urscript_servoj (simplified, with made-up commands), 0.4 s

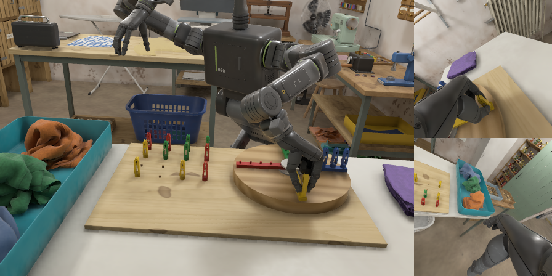R joints 135 53 -90 121 -90 90 -112, 438 -186 273, 0 0 -100, 100 0 0, 96, tips 15 -12 123, 21 106 124, 4 106 125, -13 107 122, -28 104 102. L joints 115 43 -127 55 80 -100 137, 561 544 76, 9 15 -98, 61 -79 -7, 0, tips 16 -35 124, 16 -55 126, 7 -45 63, -10 -43 56, -22 -42 51. Torso joints 189. Base. Camera 1253 773 510, -72 -55 -42, -62 78 4
right: servoj([2.3633, 0.9270, -1.5641, 2.1063, -1.5755, 1.5730, -1.9613])
right: rq_move(0)
right: set_thumb([0.015, -0.012, 0.123])
right: set_index([0.021, 0.106, 0.124])
right: set_middle([0.004, 0.106, 0.125])
right: set_ring([-0.013, 0.107, 0.122])
right: set_little([-0.028, 0.104, 0.102])
left: servoj([2.0124, 0.7475, -2.2137, 0.9644, 1.3944, -1.7480, 2.3950])
left: rq_move(254)
left: set_thumb([0.016, -0.035, 0.124])
left: set_index([0.016, -0.055, 0.126])
left: set_middle([0.007, -0.045, 0.063])
left: set_ring([-0.010, -0.043, 0.056])
left: set_little([-0.022, -0.042, 0.051])
set_torso([0.189])
set_base([0.000, 0.000, 0.0000])

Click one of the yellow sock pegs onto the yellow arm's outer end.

right: servoj([2.3650, 0.9280, -1.5628, 2.1087, -1.5741, 1.5742, -1.9599])
left: servoj([2.0015, 0.7420, -2.2073, 0.9232, 1.4086, -1.7726, 2.4070])
left: rq_move(255)
left: set_thumb([0.016, -0.041, 0.123])
left: set_index([0.017, -0.048, 0.124])
set_base([0.000, 0.000, 0.0003])
